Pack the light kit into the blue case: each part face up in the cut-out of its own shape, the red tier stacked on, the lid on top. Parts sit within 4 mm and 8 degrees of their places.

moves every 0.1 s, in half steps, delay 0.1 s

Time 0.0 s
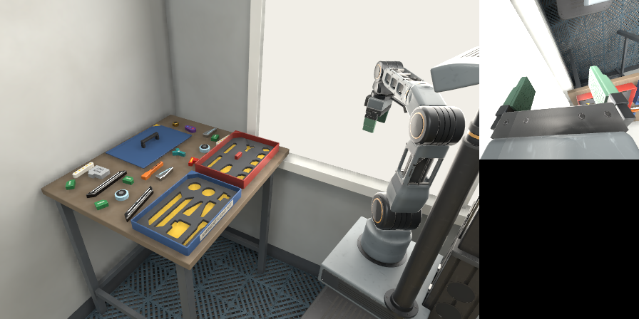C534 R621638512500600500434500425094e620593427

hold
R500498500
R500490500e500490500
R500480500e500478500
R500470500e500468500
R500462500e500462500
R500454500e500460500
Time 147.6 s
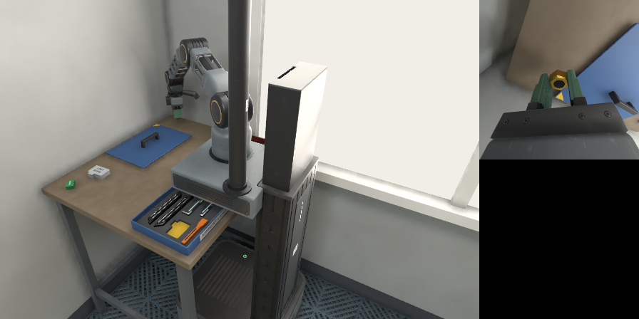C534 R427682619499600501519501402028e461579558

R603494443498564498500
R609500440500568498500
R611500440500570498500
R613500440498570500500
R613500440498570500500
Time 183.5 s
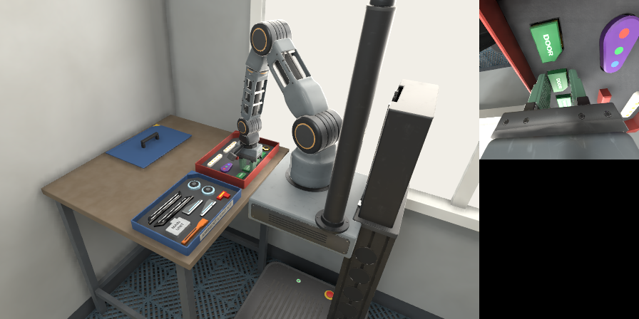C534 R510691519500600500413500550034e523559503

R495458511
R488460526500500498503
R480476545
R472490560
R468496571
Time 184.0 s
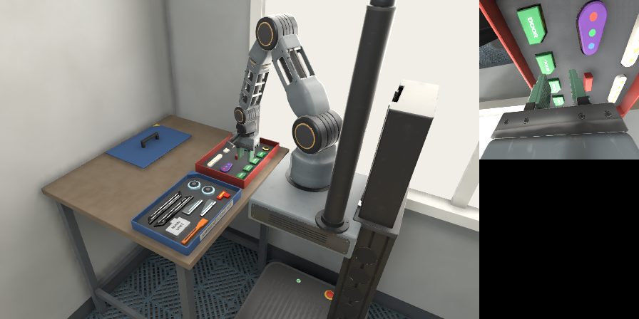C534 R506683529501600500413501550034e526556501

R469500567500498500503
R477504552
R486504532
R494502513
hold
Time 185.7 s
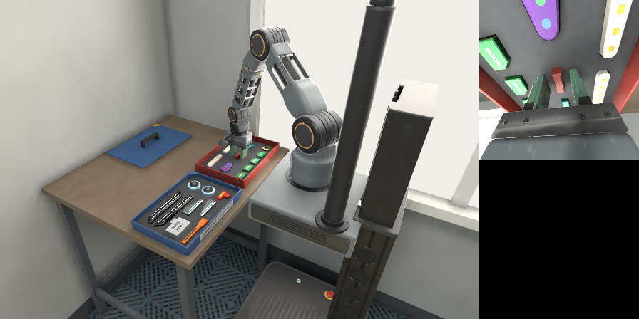C534 R500692541500600500413500550037e522566510

R502502500
R502500500500500500463
R500500500
hold
hold
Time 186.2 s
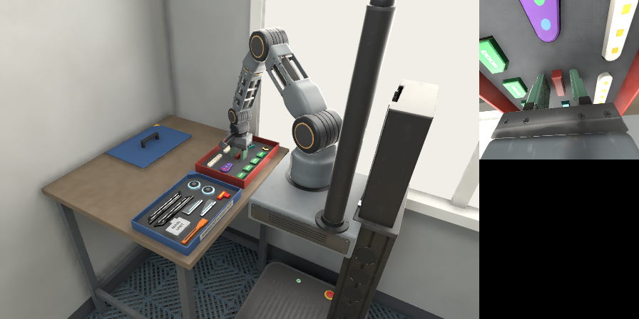C534 R500693541500600500413500550036e522567510

hold
hold
hold
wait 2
R500494500
R500484500
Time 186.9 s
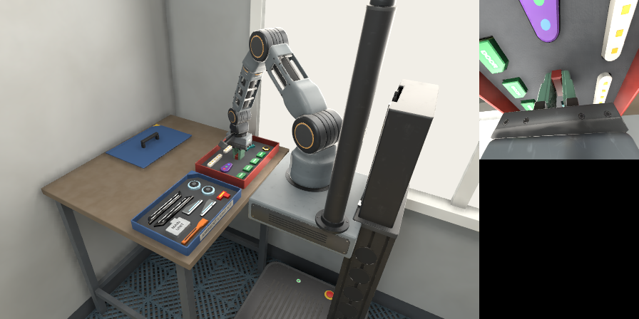C534 R500693541500600500413500550014e522566510

R497466496
R494452489
R486442472
R477440455
R466450434
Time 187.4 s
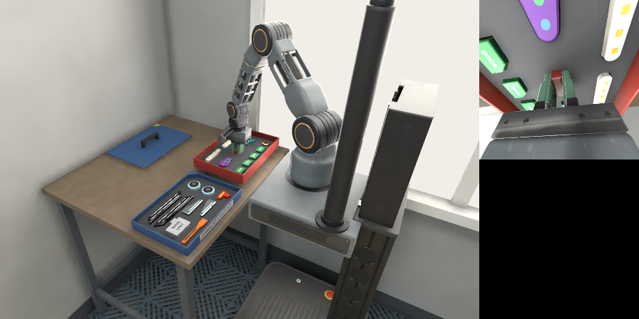C534 R498682537500600500413500550014e524557501

R458466419
R455482411
R455492409
R455496407
R453496408
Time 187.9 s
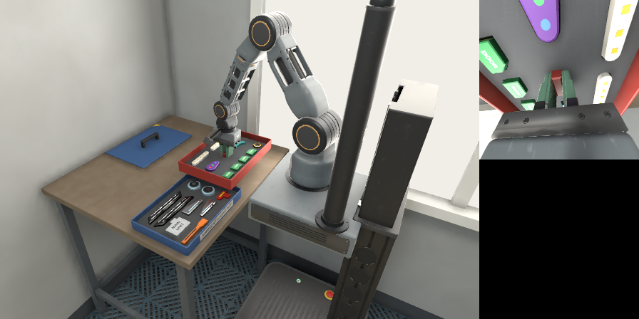C534 R486675514500600500413500550014e519552487

R453498408
R452498406
R452498406
R453498408
R453498408
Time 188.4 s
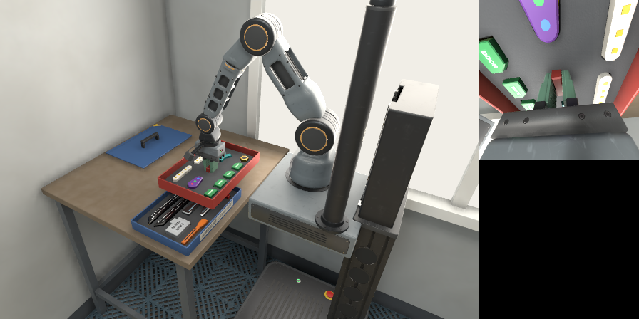C534 R473675488500600500413500550014e512552473

R453498410
R458502415500500500500
R461506423
R467514440
R478520461
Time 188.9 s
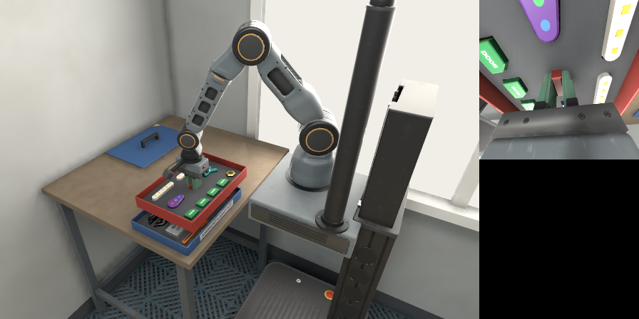C534 R461677466500600501413500550014e505556462

R489514479
R495504493
hold
hold
hold
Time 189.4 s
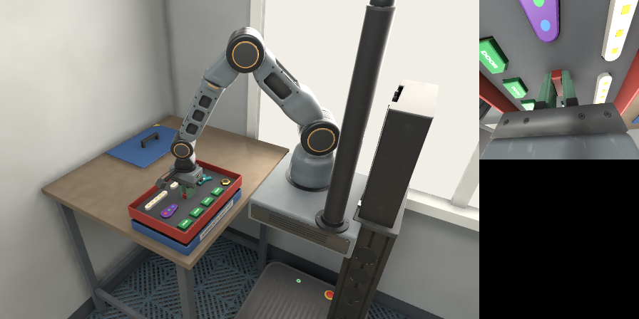C534 R458680462500600500413500550014e503558461

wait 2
R500504502
R501510504498500500500
R500514502
R500516500
R500514500
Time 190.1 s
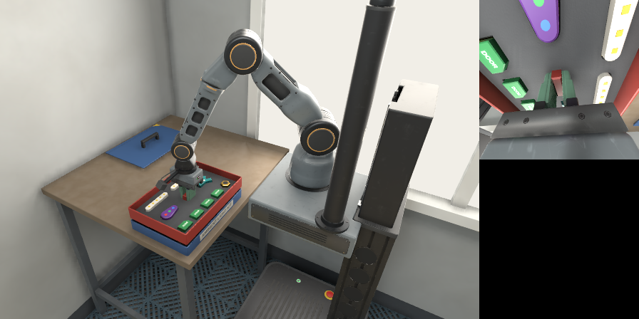C534 R458683462500600500413500550014e501560461

R500510500
R500504500
R502504500
hold
hold
R502508500500500500514
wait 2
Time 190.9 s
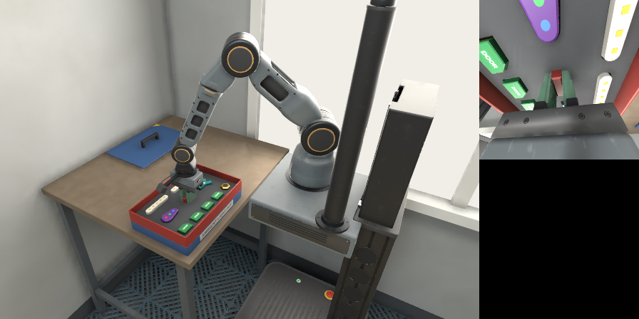C534 R458685462500600500413500550014e500561461

hold
hold
hold
R506506499
hold
R506500499
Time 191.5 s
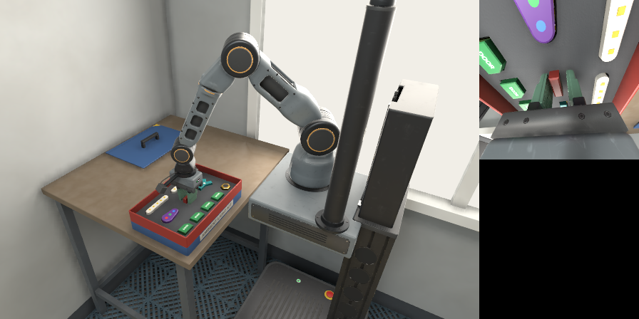C534 R458685462499600500413499550027e500561461

R506490499
R502472502
R499456504
R496460517500500498510
R491474536
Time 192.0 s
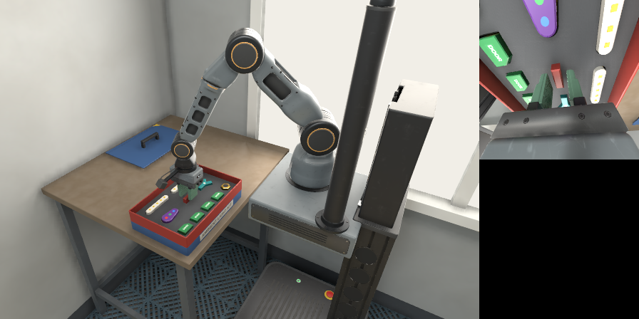C534 R458678463500600500413500550028e505556462

R482488559
R477496580
R473500597
R469502607
R467502612
